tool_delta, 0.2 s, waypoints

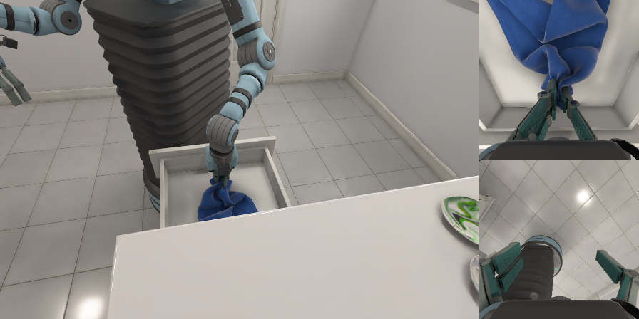R -653 431 634, 0 100 0, -84 0 54, 120. L -35 608 483, -4 99 16, -98 -1 -21, 8. Camera 1270, 3 73 68, 100 -4 0

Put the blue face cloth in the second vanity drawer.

R500500500500500500501 L471500519501502500497
